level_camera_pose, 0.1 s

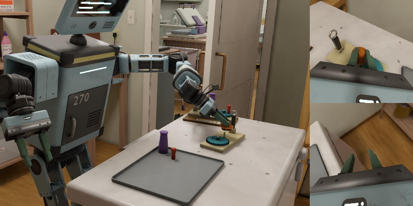R -281 392 817, 43 77 -47, -77 4 -64, 43. L 320 471 1400, 78 58 -21, -26 0 -97, 21. Base. Camera 563, 1 27 96, 100 -4 0
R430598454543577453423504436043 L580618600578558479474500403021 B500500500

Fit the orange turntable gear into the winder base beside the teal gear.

L579620600578558479474500403000
